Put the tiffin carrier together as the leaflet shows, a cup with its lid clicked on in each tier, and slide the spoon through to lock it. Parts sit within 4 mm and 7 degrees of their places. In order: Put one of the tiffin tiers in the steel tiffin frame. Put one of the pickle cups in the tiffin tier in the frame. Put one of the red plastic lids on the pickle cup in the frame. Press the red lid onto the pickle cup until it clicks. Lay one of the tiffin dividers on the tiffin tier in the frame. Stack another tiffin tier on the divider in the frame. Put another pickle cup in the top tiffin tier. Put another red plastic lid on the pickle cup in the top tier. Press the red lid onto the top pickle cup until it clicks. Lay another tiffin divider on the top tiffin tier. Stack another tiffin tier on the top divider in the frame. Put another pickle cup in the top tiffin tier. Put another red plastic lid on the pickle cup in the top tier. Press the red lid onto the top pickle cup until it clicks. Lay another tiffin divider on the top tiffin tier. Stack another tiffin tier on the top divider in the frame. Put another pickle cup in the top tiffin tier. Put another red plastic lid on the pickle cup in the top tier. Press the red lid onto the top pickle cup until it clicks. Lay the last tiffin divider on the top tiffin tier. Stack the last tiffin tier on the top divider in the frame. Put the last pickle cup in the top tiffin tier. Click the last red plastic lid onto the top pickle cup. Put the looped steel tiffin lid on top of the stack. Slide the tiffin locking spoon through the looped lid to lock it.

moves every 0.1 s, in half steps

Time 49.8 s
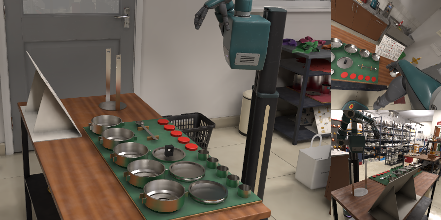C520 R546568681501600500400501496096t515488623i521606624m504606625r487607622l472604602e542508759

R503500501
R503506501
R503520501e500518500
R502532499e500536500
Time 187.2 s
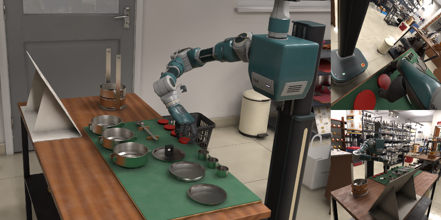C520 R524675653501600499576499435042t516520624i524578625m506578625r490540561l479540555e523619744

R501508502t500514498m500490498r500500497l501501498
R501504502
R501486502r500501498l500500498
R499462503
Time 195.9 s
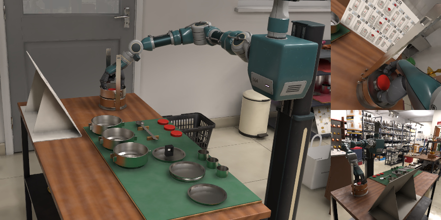C520 R441658753498600499404498471056t515511624i524582625m506582625r490540566l478540559e545590769

R503482498
hold
hold
hold
R502498499t500506500i500494500m500495500
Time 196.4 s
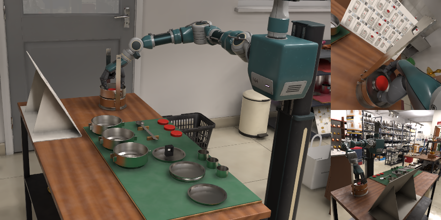C520 R441656753498600499404498471056t515511624i524582625m506582625r490540566l478540559e545589769

Rt500512500i500489500m500489500
Rt500512500i500488500m500488500
Rt500511500i500489500m500489500
Rt500507500i500495500m500495500
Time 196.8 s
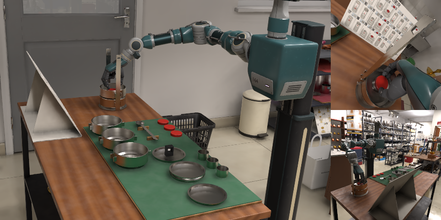C520 R441656753498600499404498471030t515524624i524569625m506569625r490540566l478540559e545590769

Rt500502500i500496500m500496500
Rt500499500i499500500m501500500
Rt500504499i499497499m500497499
Rt500501500i500499500m500499500
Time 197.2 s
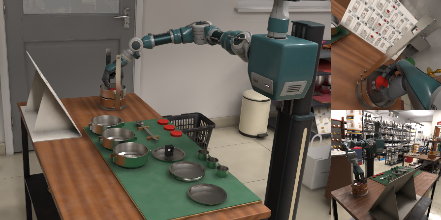C520 R441656753498600499404498471022t515528624i523565625m506565625r490540566l478540559e545590769

Rt500504500i500498500m500498500
Rt501509498i500496499m500496499r500500498l501500498
Rt500500501i500501500m500501500r500500501l501499500
R503502498t500497501r500500501
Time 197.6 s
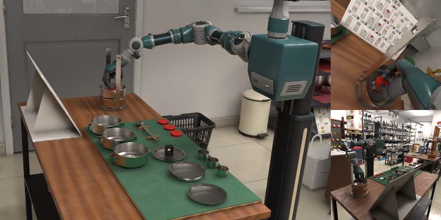C520 R441656753498600499404498471017t515532624i524564625m506564624r490540566l479539559e545590769

R503512498l500500501
R503518498
R503518498
R503524498m500500501
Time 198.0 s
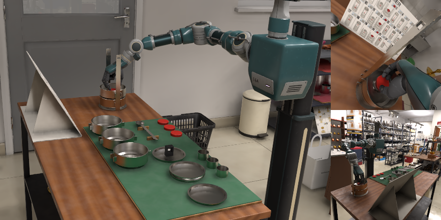C520 R441657753497600499404497471021t515529625i524565625m506565625r490540566l479539559e545590769

R503530498
R505530497i500500501
Rt499499500
hold
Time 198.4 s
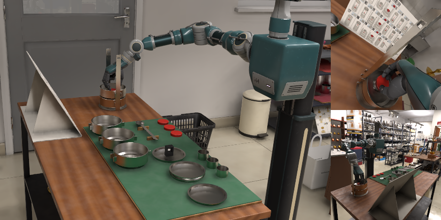C520 R441657753497600499404497471021t515529624i524565626m506565625r490540566l479539559e544591769

R503532498
hold
hold
R503518498
R503502498t499496501i500504500m500504501
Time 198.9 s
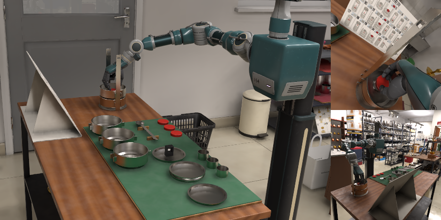C520 R441657753497600498404497471021t515529624i524565626m506565625r490540566l479539559e544591769

R502482496t499488501i500510499m500511500
R502460496t499485500i500513499m500514500
R503450498t500491500i500507500m500507500
R505460497t500499500i500501501m500501500
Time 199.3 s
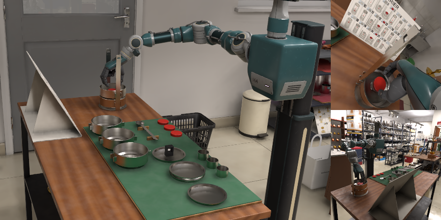C520 R441652753498600499404498471046t514516624i524577625m506577626r490540566l479539559e546589770

R503476498m500498500
R502488499i500499500
R502494499t500501500
hold
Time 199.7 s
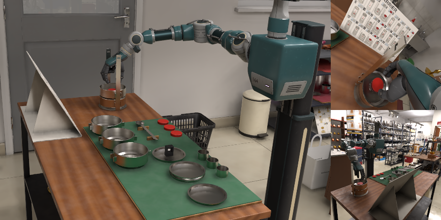C520 R441648753498600499404498471042t515518625i523575626m506576626r490540566l479539559e546588770

hold
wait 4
Rt500499500i500503500
Rt500487501i500517499m500509500r500499505l500499501
Rt500467496i499533494m499528496r498509529l501498514
